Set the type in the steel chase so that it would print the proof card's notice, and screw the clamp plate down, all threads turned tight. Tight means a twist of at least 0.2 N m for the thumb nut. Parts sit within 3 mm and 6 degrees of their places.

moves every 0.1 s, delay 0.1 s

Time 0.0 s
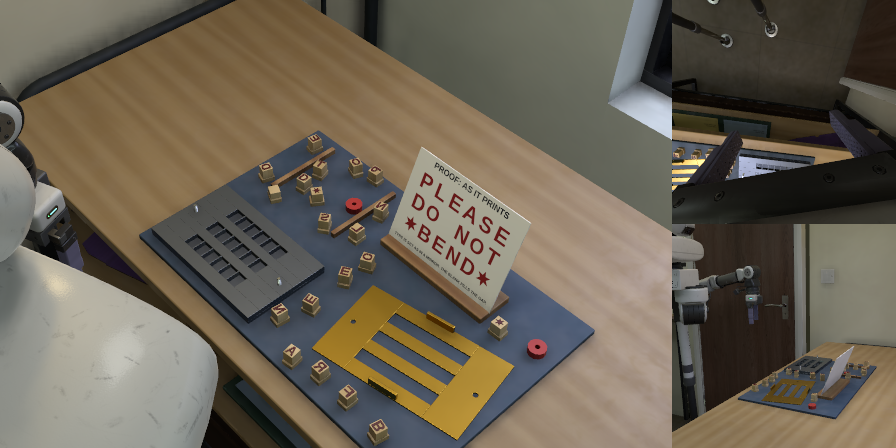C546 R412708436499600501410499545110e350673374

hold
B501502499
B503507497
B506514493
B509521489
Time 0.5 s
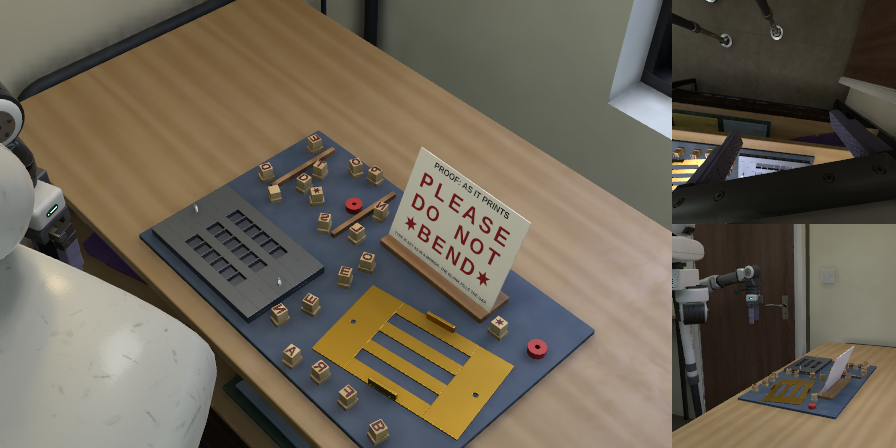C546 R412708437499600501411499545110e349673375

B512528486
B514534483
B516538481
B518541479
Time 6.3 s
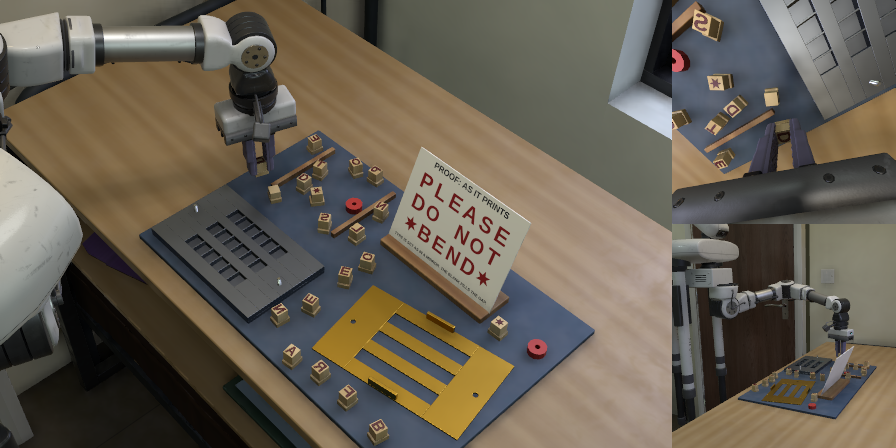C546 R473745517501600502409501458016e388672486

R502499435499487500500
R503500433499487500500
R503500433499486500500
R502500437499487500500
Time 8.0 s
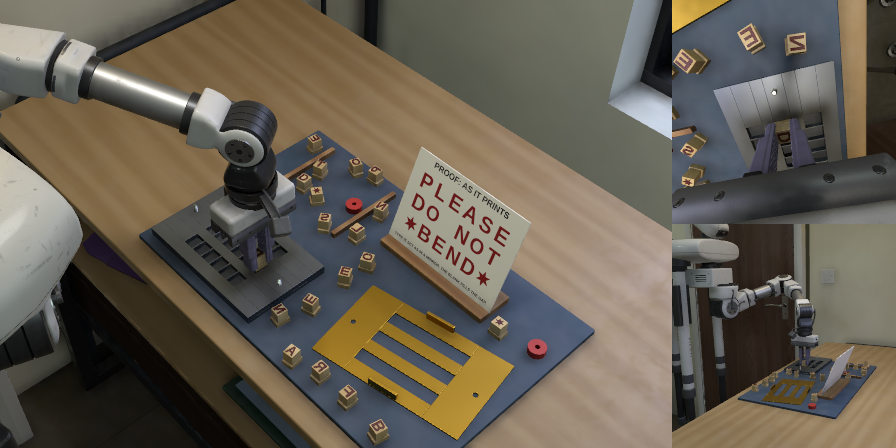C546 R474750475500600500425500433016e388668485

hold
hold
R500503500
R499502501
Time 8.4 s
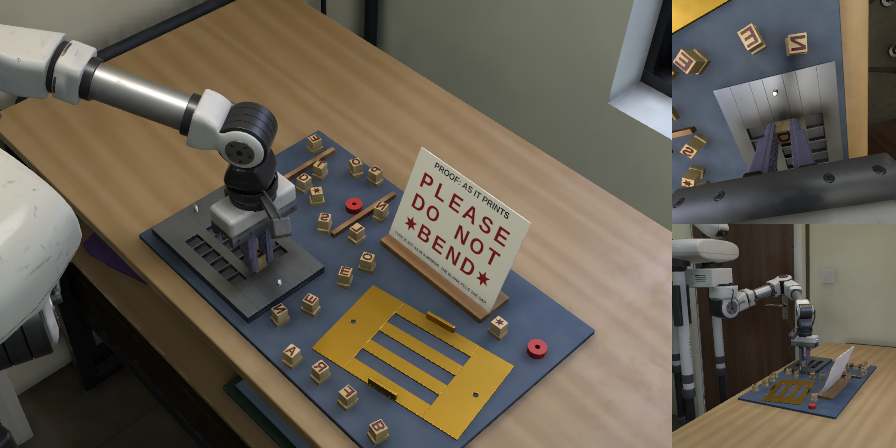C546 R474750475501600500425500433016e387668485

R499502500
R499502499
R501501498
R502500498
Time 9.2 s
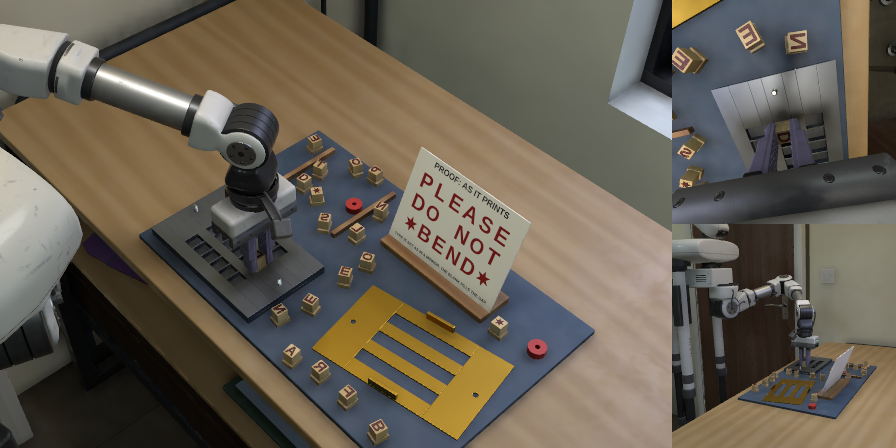C546 R474751476500600500425500433016e388668485

hold
hold
R501503499
R501506499
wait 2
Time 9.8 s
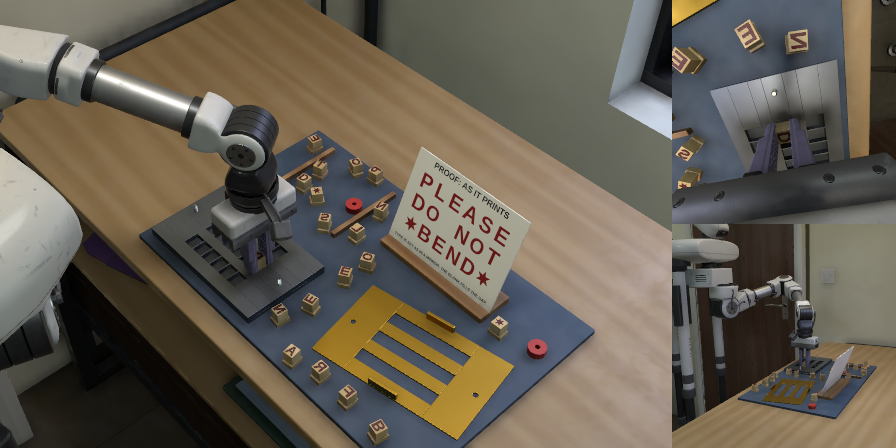C546 R474752476500600500425500433016e388669485

R501502499499500500514
hold
hold
hold
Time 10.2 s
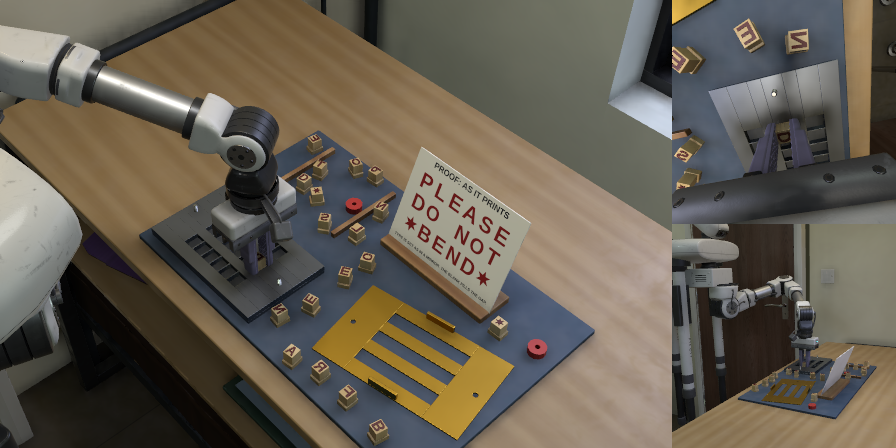C546 R474752476500600500425500433018e388669485

R502502500500500499500
hold
hold
hold
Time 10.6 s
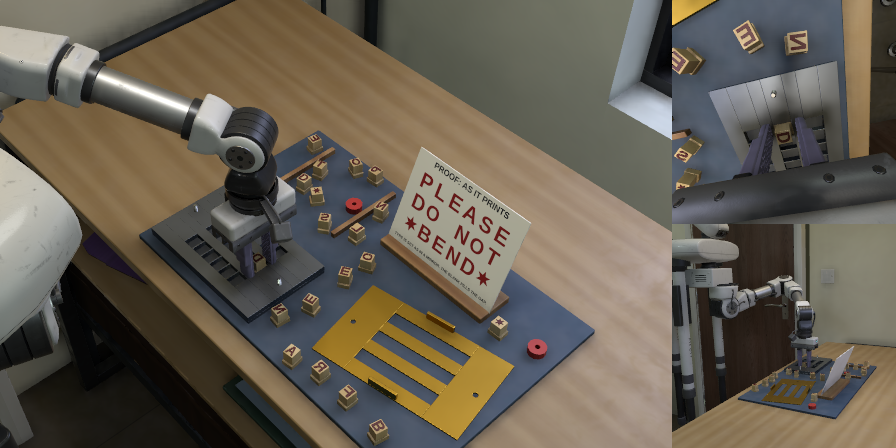C546 R474752475500600500426500433029e388668485

R501490500
R503479500499499499500
R510480496498494498500
R522491490496487496500
R541499481493477492500
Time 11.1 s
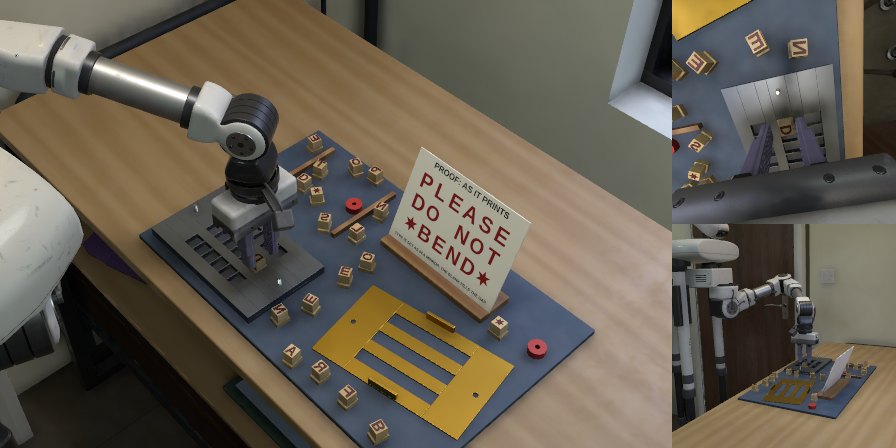C546 R477746474502600498429500429030e389667485

R558500474492467489500
R567499469492461486500
R570498469494460484500
R570498471496460482500e543507507
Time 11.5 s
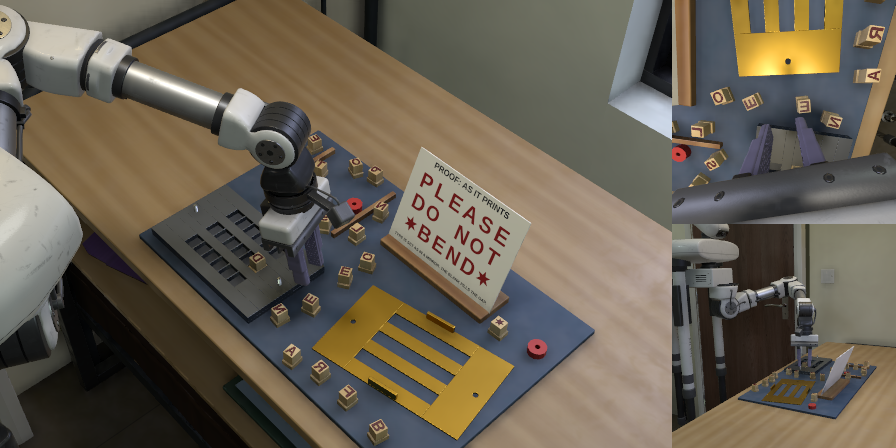C546 R499746464520598493467500406030e404670489

R568498473498461482500e550510505
R567498474501461483500e560517503
R566498475503461483500e572518497
R566498476506461483500
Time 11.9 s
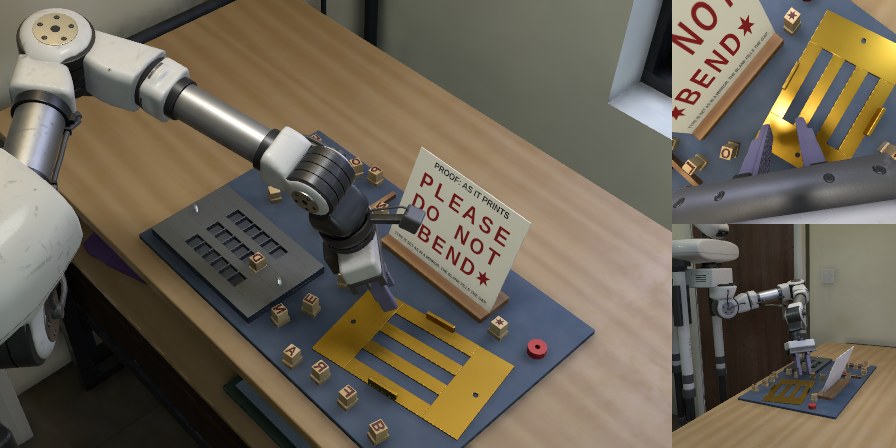C546 R523745454541591505513500401030e420673490

R564497478508461484500
R554500483508468487500
R541503490507477491500
R524506498504487495500
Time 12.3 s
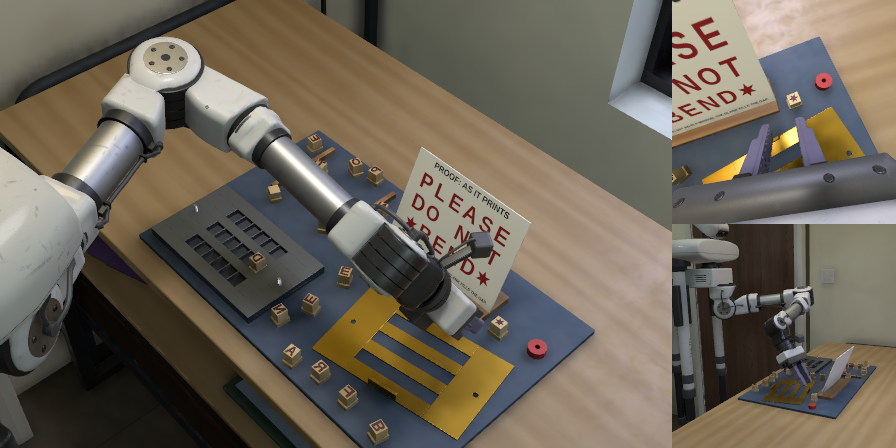C546 R550744445548579538563499422030e458681481

R512506502502495498500
hold
hold
R500500500
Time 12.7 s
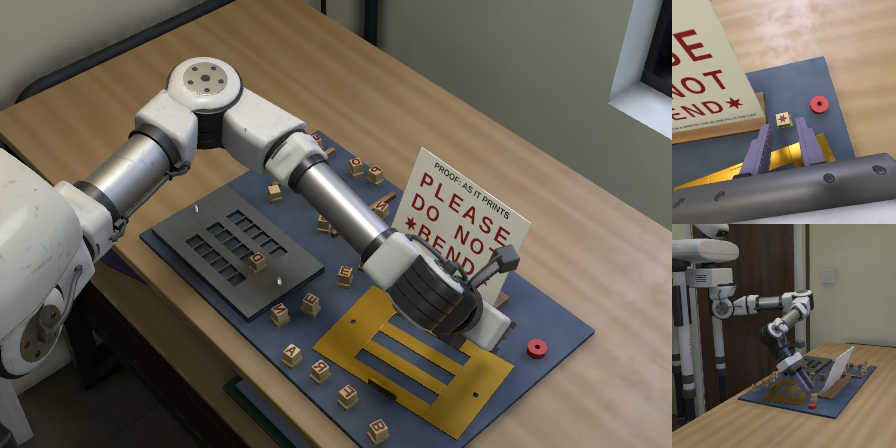C546 R554746445547577543568499427030e461683479

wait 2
R504507504
R508513508
R509515508
R506510506
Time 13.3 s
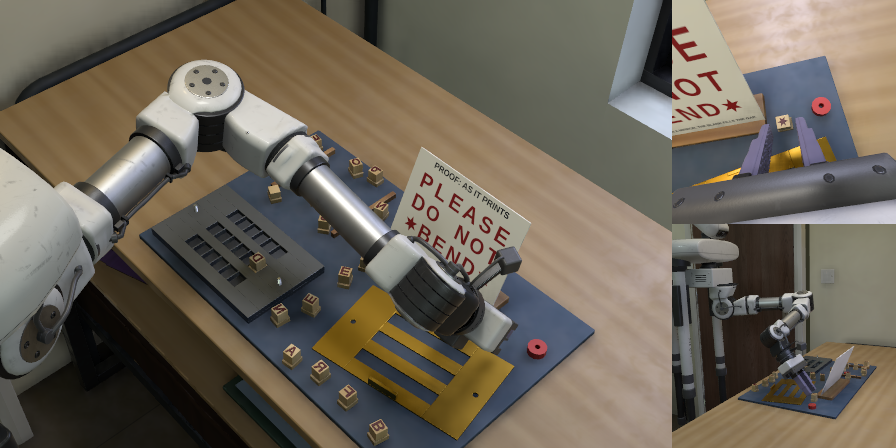C546 R556749446547577543568499427030e461684479

hold
hold
R500500500
R501500500500500500470
hold
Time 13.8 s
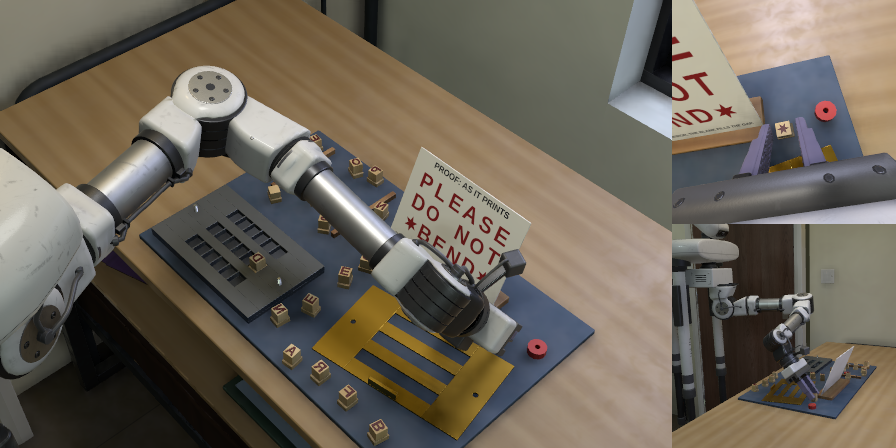C546 R557751448548577543568499427030e462686479

hold
hold
hold
hold
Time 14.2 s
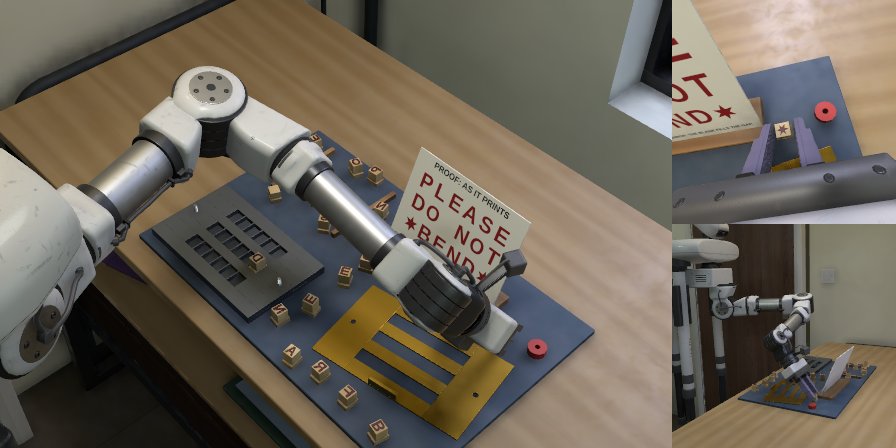C546 R558751448548577543568499427016e462686479

hold
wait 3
R494490494
R486480489500501500500
R475474489501505500500
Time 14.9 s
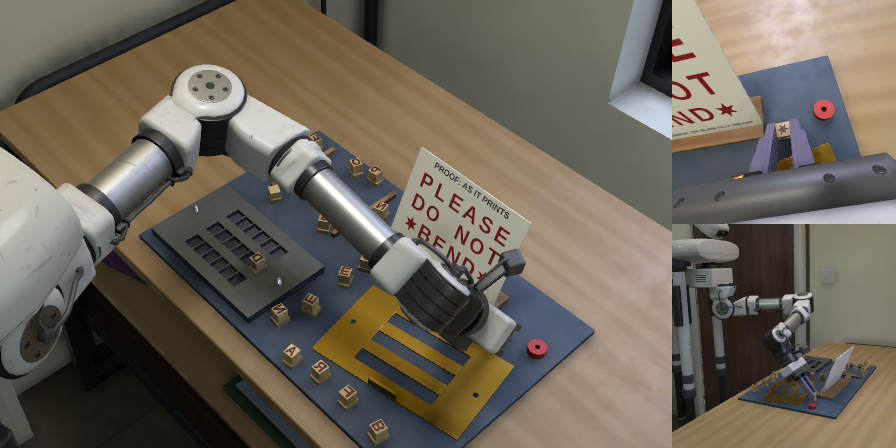C546 R556749446548577543568499427016e462685479

R466476494500511500500e468478514
R456485504500520500500
R448493513499528500500
R441500519499533500500
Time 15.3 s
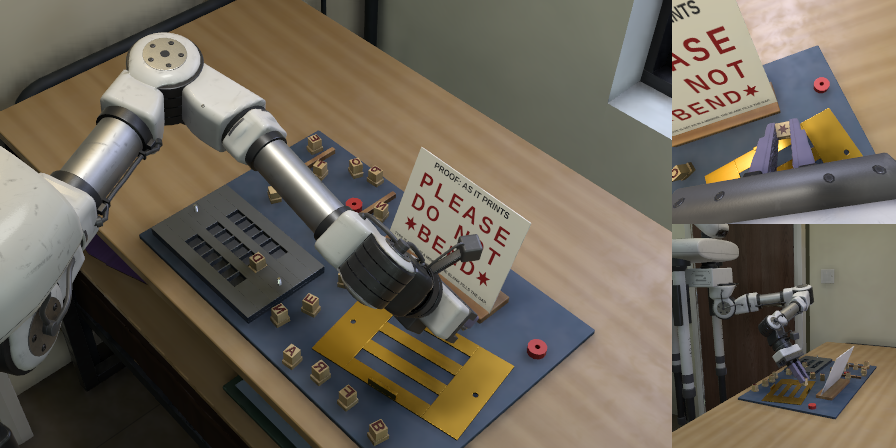C546 R539741446557576531548500412016e440676487

R439500520499535500500e390482510
R438501519499535500500e395469494
R440501518499534500500e411452479
R451501514499527499500e440448474
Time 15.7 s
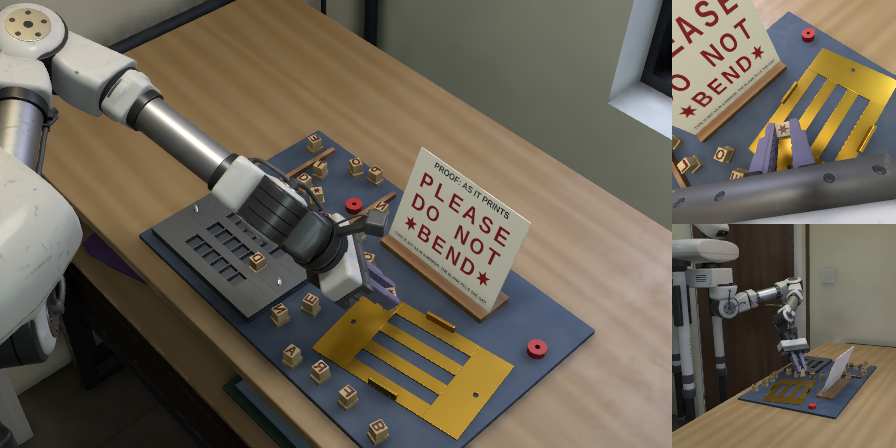C546 R514742454564577501503500400016e399665487

R464500512500520499500e469450474
R472500510500516500500e479468481
R474500511500514500500e471497488
R472500511500515500500e453536496
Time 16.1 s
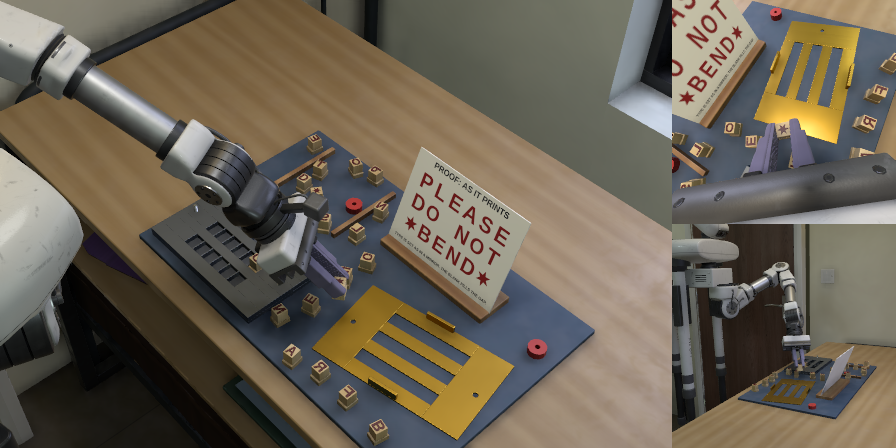C546 R501742459562577486478500402016e387653479

R465501511500519500500e441562495
R459500512500523500500e443568490
R452500514500527500500e452558484
R445500516500530500500e461546481
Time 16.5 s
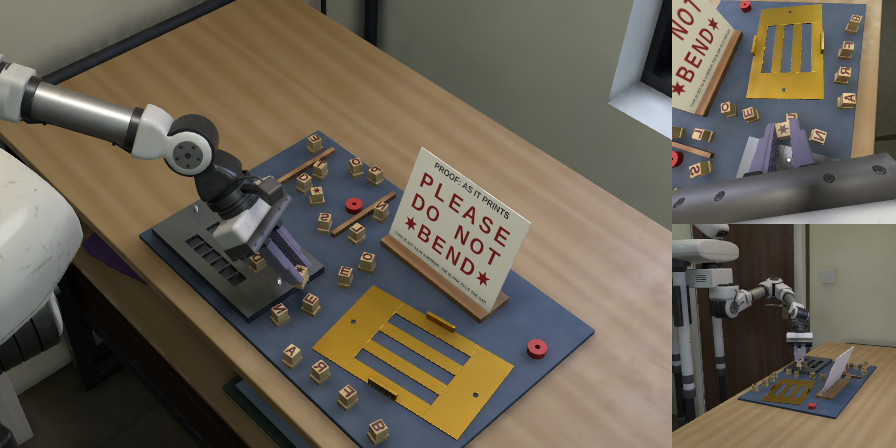C546 R485742464556577469452500412016e365677476

R446500516500529500500e472532483
R457500513500523500500e485518489
R473505508500515501500e495509496
R488512503500508501500e501507501
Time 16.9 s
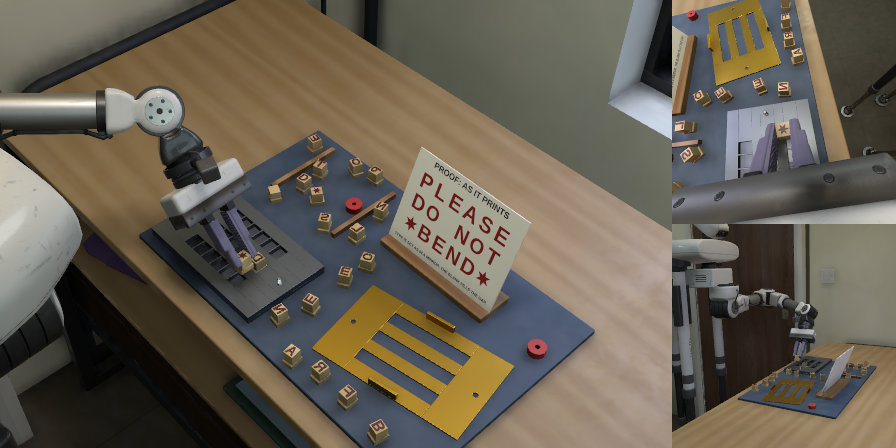C546 R469742469545577454428500431016e357685471

R497515501
R500514500
R500509500
hold
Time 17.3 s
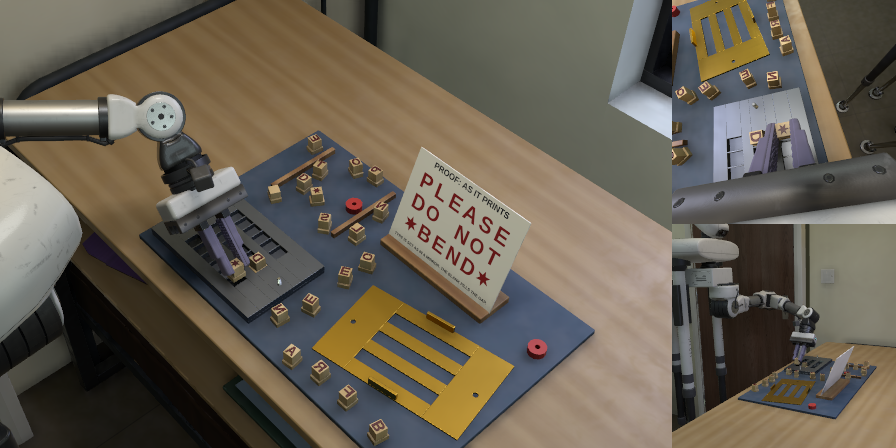C546 R467747469542577452425499434016e357688471

hold
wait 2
R500501500
R500503500
R500505500
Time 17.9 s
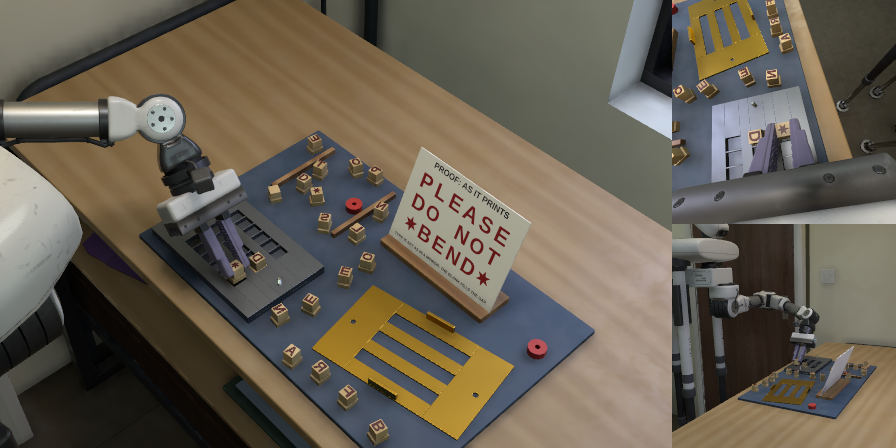C546 R467748469542577452425499434016e357689471

R500504500
hold
hold
hold
R500503500
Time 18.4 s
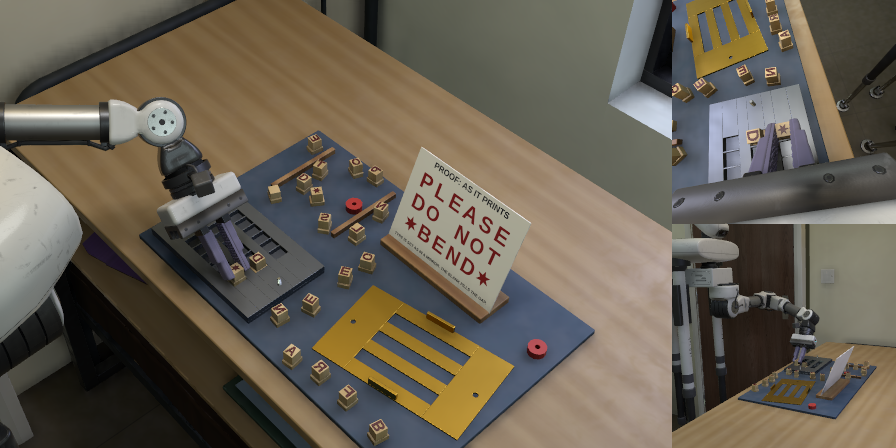C546 R467749469542577452425499434016e357689471

R500505500
hold
hold
hold
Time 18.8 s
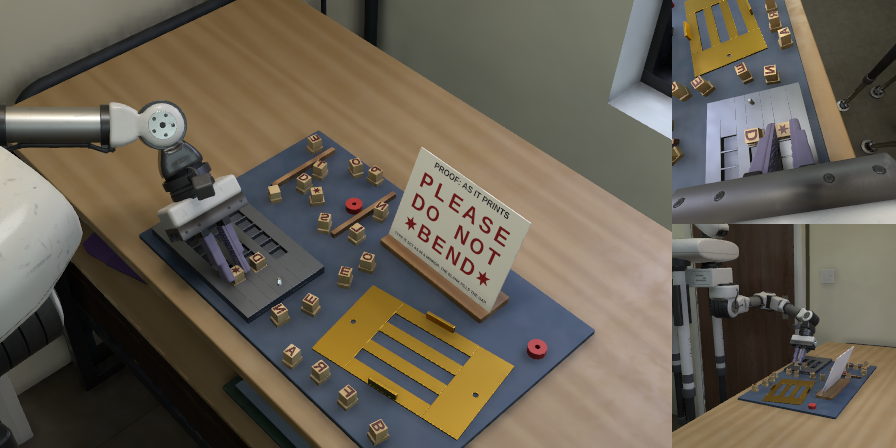C546 R467751469542577452425499434016e357690471

R500500500500500500514
hold
hold
hold
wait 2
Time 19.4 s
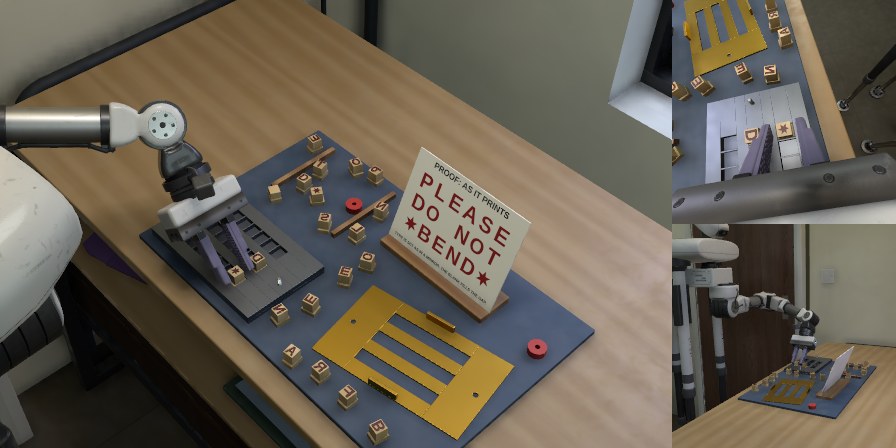C546 R467751469542577452425499434030e357690471

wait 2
R500487500
R501477501501500501500
R508480505503500502500
R518493510505500505500
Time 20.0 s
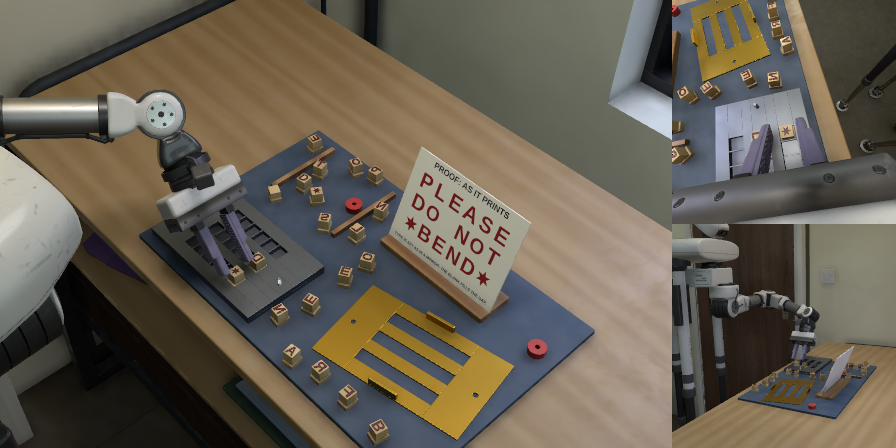C546 R468744470541578453425499434030e358686472

R534501519508499508500
R546503527512499511500
R554503531515499513500
R556503533515498513500
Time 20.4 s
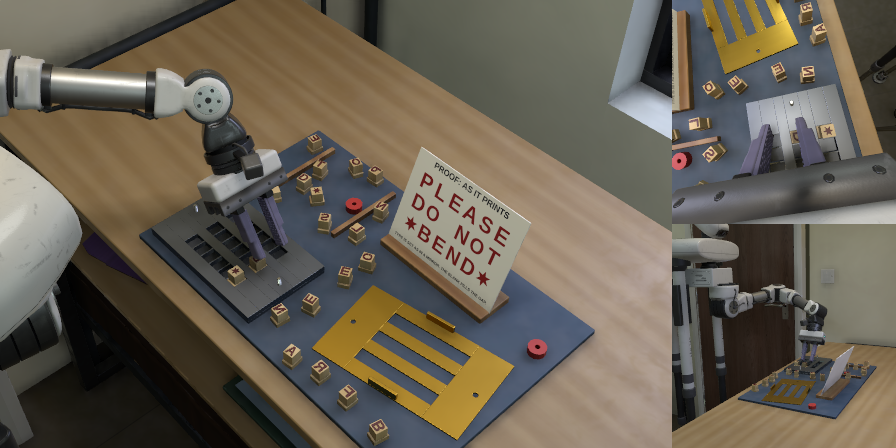C546 R481745477532587463426499433030e372679480

R556503533515498513500
R553503531515499513500
R542504524512499510500
R529506517509499507500
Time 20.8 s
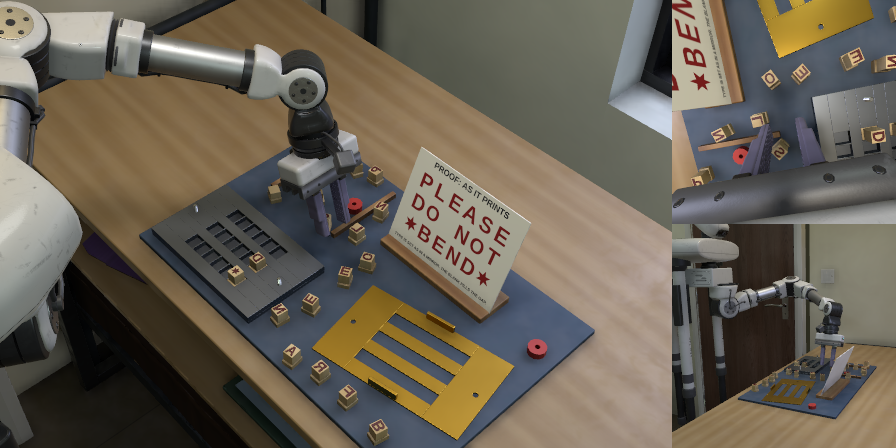C546 R505745490515597483427499431030e409668489

R514507509
R506507503
hold
hold
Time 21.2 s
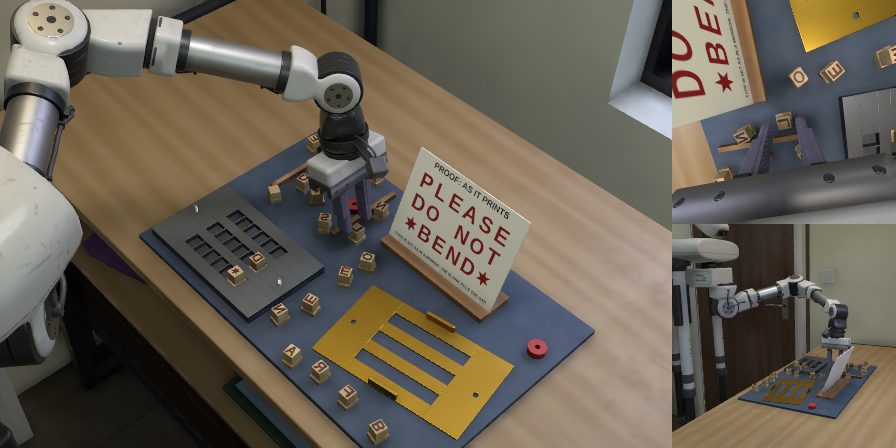C546 R509748493512598487428500431030e415668490

hold
R500506499e502498499
R500512498e503501500
R501513498e503505501
R501509498
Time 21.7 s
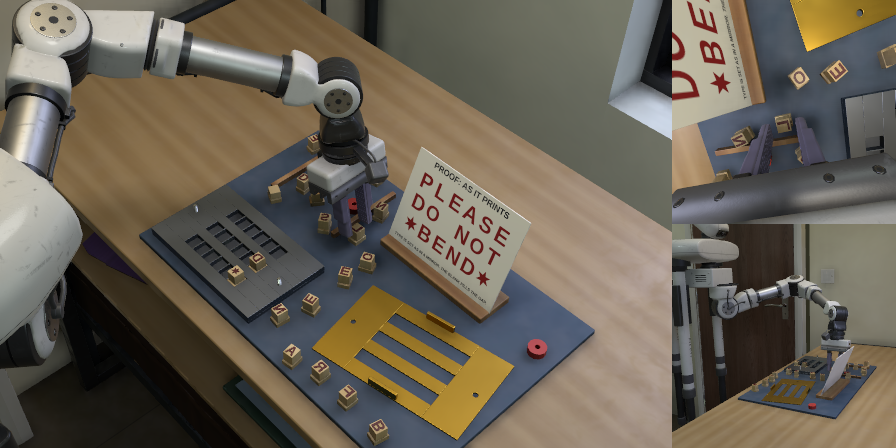C546 R509751492512598487428500431030e416669490

hold
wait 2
R500500501500500500470
hold
R500500500
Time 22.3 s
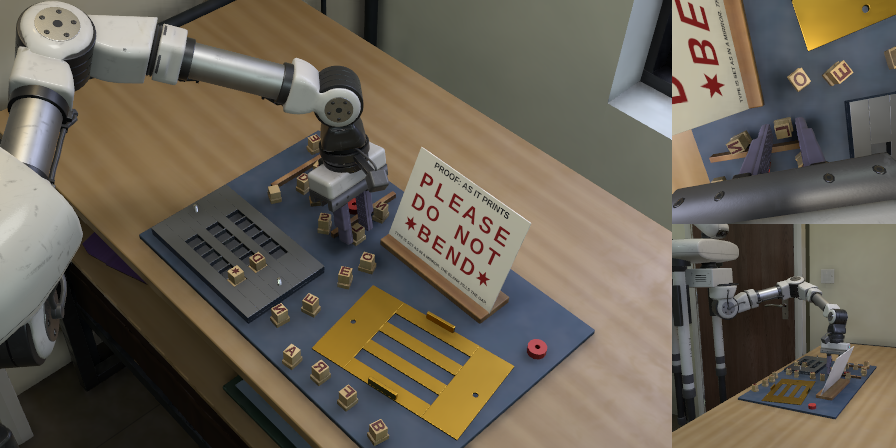C546 R509752492512598487428500431030e416670490

hold
hold
hold
hold
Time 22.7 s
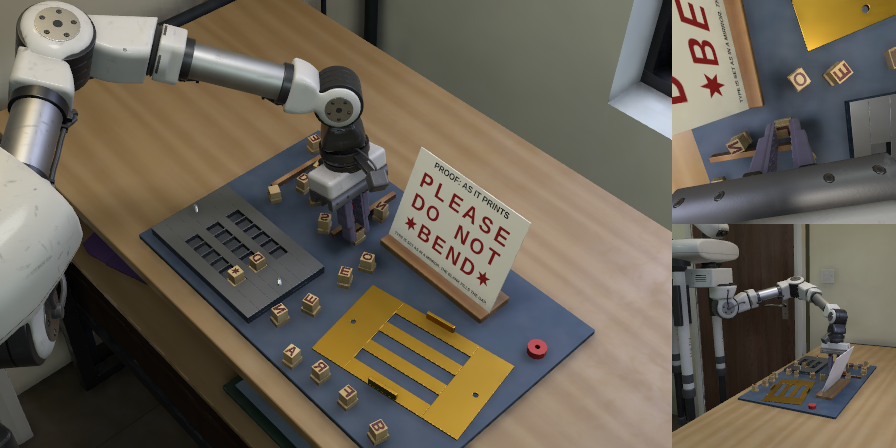C546 R509752492512598487428500431016e416670490

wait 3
R499491501
R496481502
R488474502
R478476499
R464484494500501500500
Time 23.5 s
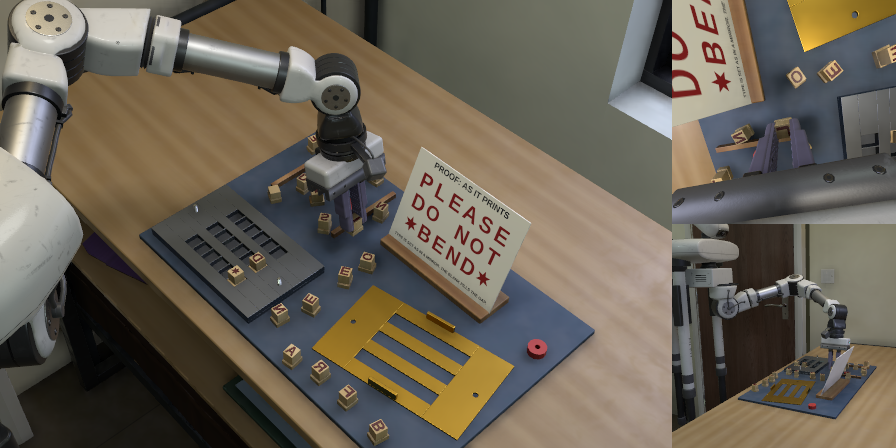C546 R508746492512598488428500431016e413666489

R453493489499502500500
R446499487499502500500
R447500487
R458501490499501501500e459502489
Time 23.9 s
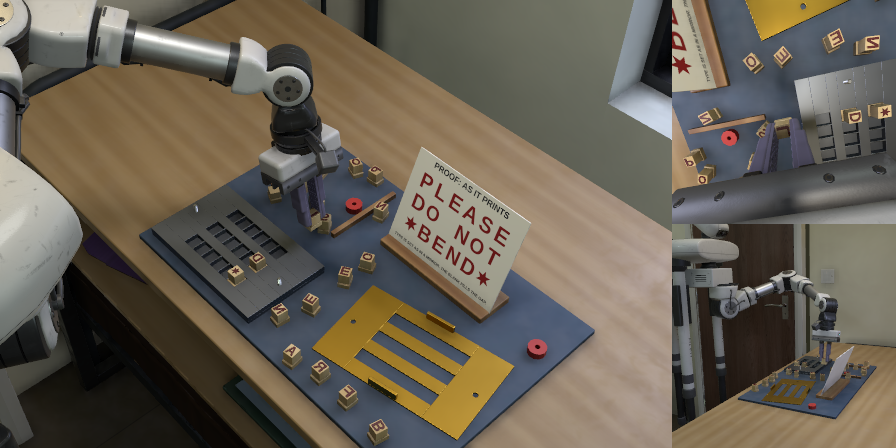C546 R488742488513598487426501432016e391661484

R471502493499501501500e470512494
R486508496e485515499
R495514498500501500500
R500514499
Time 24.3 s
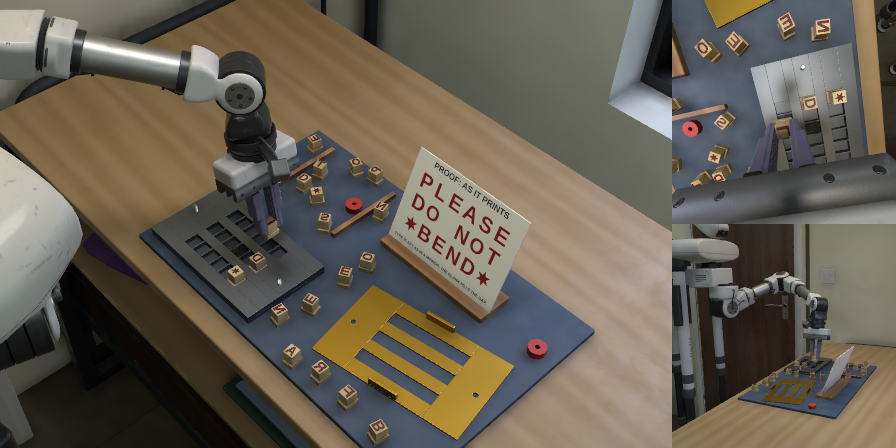C546 R477744486512598486426499433016e384665483

R501510500
hold
hold
hold
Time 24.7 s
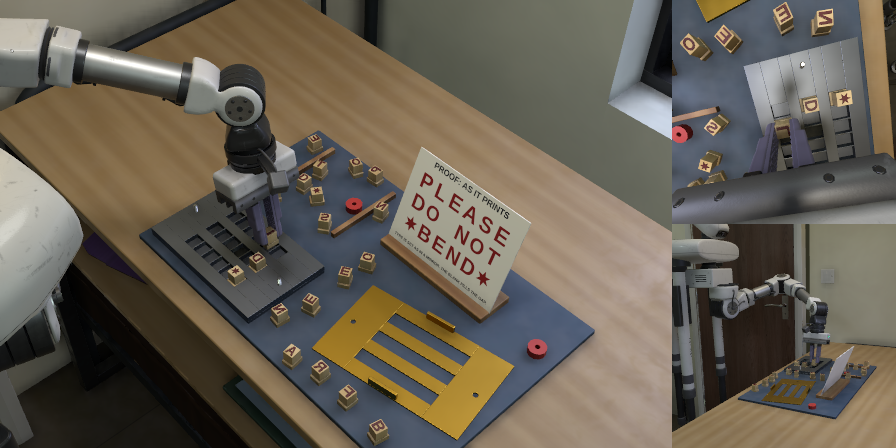C546 R477748486512598486425500434016e384667483

R500501500
R500502501
R500504500
R500505500
hold
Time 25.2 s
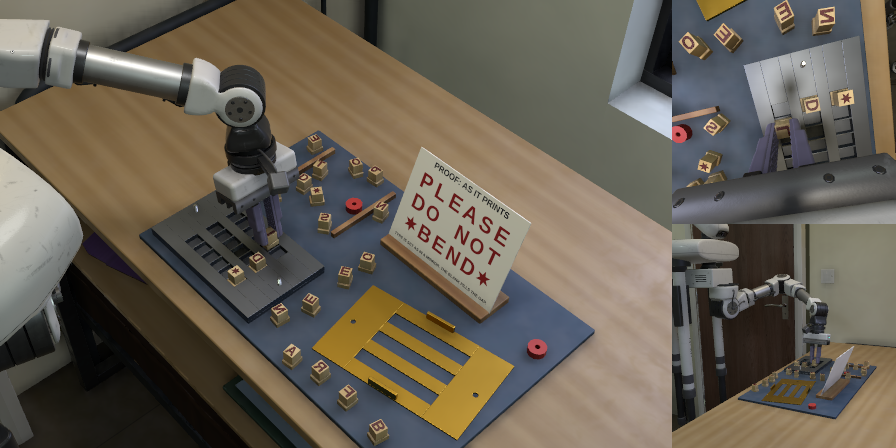C546 R478749486512598486425500434016e384667484

hold
hold
R500501501
hold
R499501501
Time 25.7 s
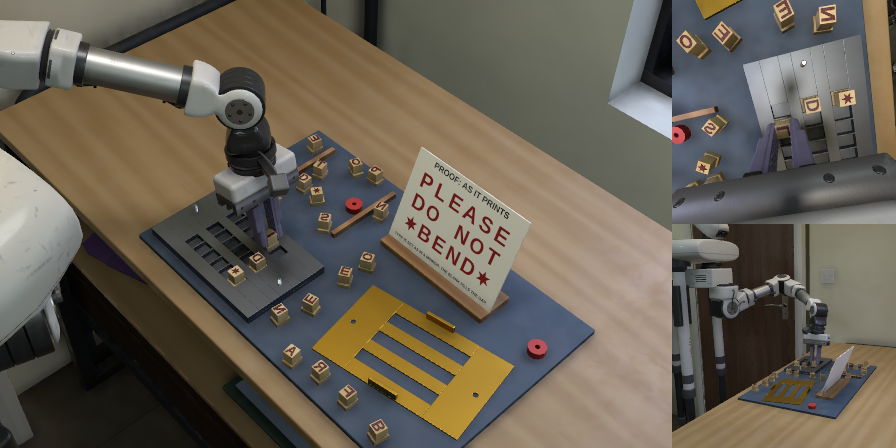C546 R477749486512598486425500434016e384667484

R499500499
hold
hold
R501500499
hold
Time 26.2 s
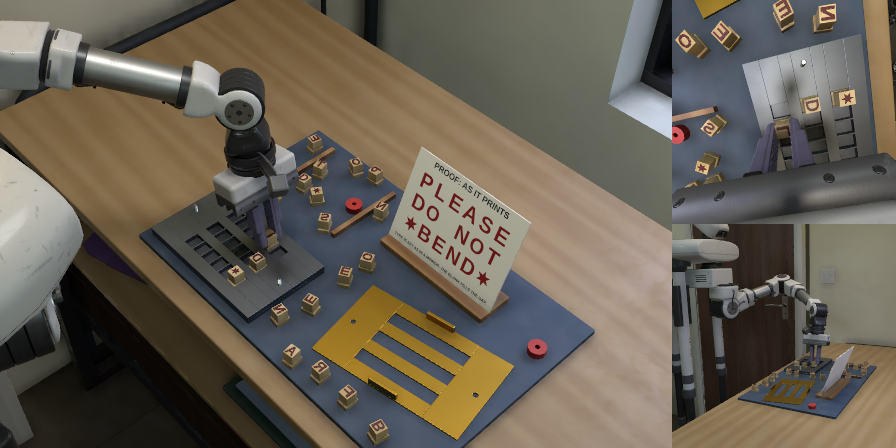C546 R477749486512598487425500433016e384667484

R500501500
hold
hold
hold
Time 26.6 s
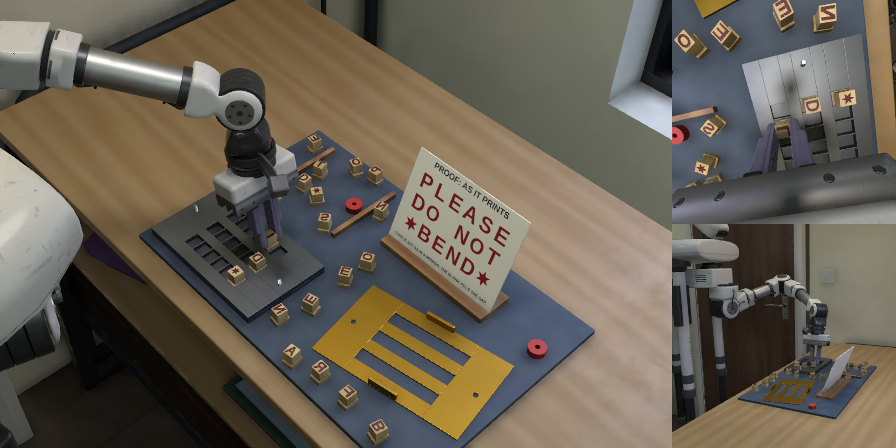C546 R477750486512598486425500434016e384667484

R500503500
R500505500500500500514
hold
hold
hold
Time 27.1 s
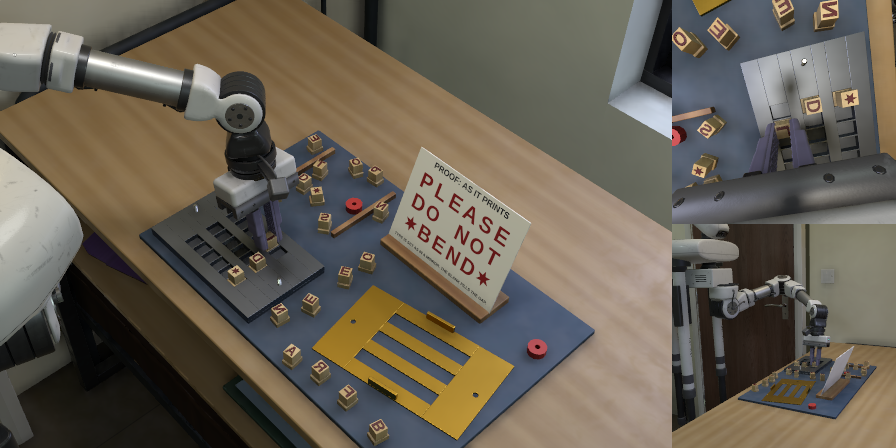C546 R477751486512598486425500434020e384668484

hold
hold
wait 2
R500489500
R502481501500498500500
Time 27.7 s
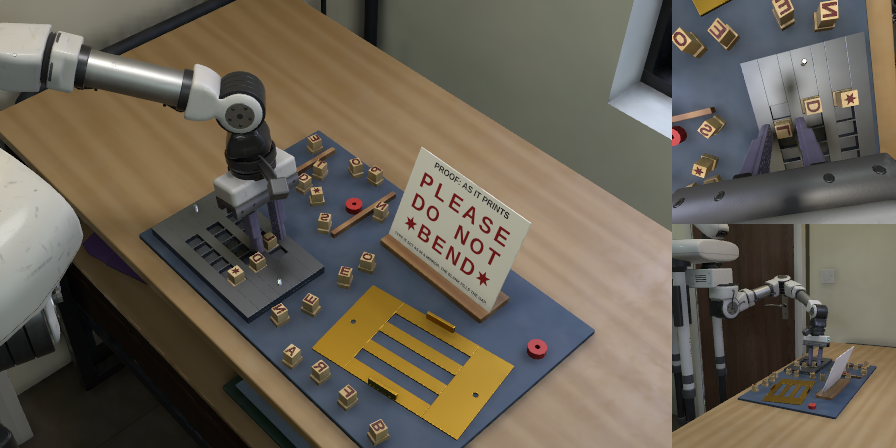C546 R477750486512598486425500434030e384668484

R509483506502492502500
R519493512504483504500
R534500521506470508500
R544502527507461510500e558496513
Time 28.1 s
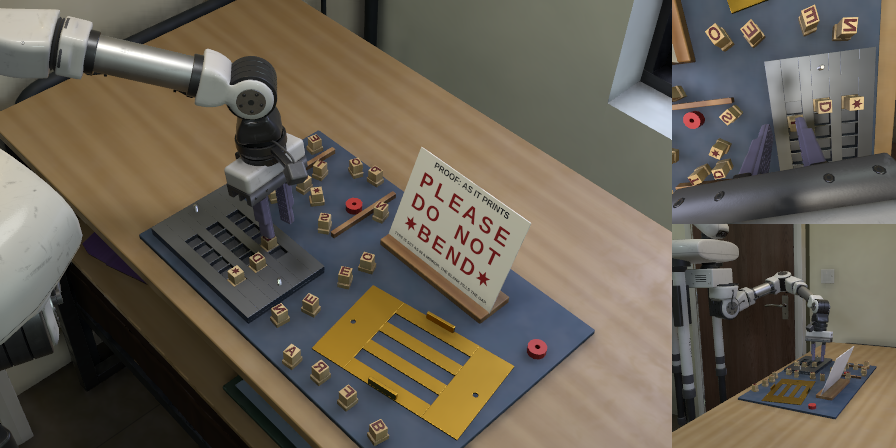C546 R484745490509599493442500419030e393662485

R541504525506464510500e556505512
R529507517503473507500e542509508
R515508509502486504500
R505507503
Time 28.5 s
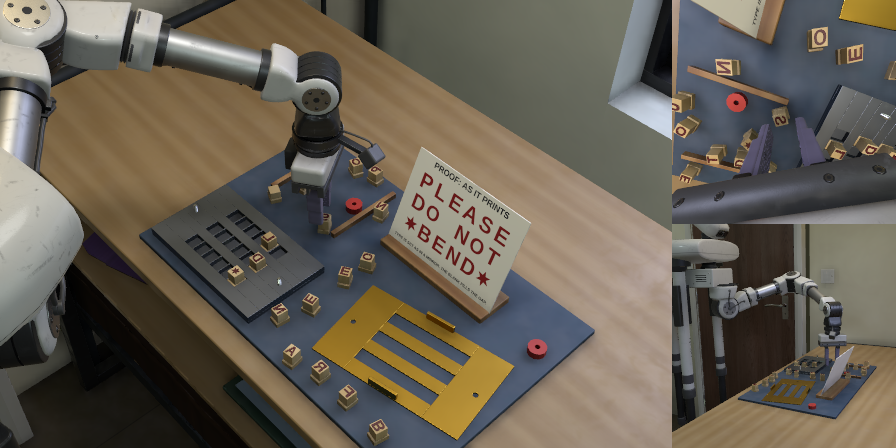C546 R497747498500600500477500403030e411664488

hold
hold
R500500500500500500500
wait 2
R500506499500501500500
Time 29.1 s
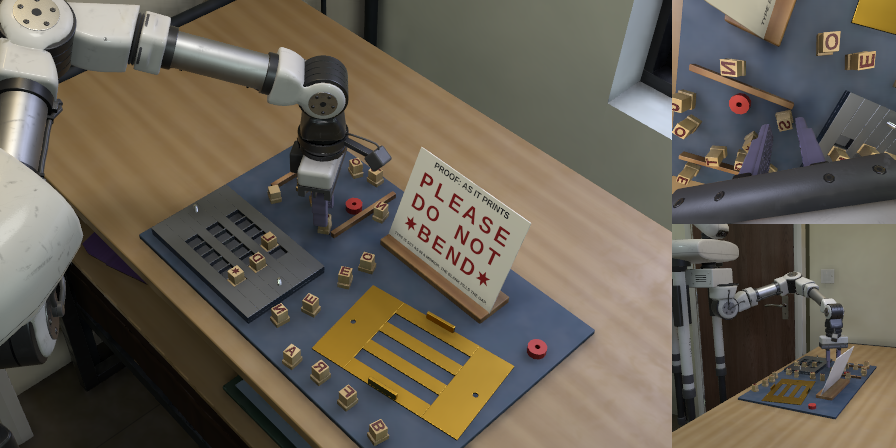C546 R497748498500600501478500403030e411664488

R500512499500502499500
R500514499
R499510500500501500500
hold
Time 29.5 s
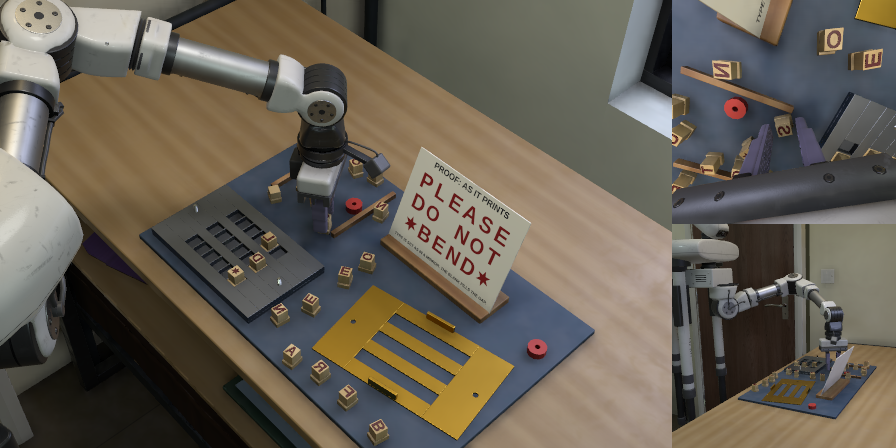C546 R497752498500600501476501403030e411667489

hold
hold
R500500500500500500470
hold
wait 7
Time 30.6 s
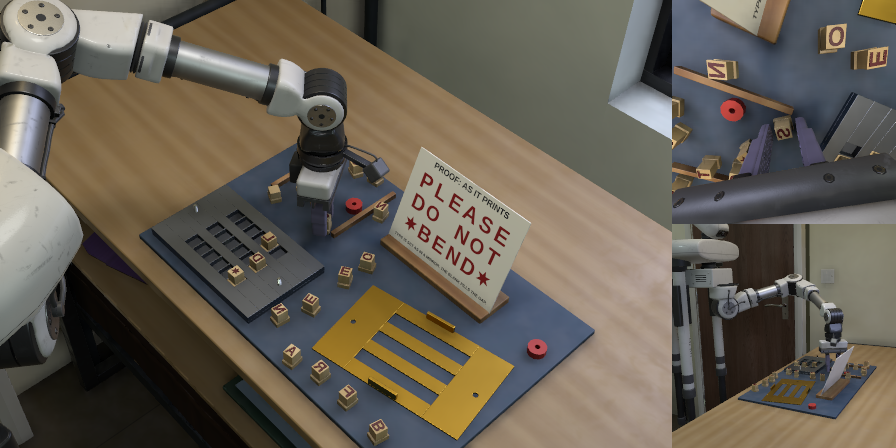C546 R497753498500600501476501403030e412667489

hold
hold
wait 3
R500490500
R500480500500499500500
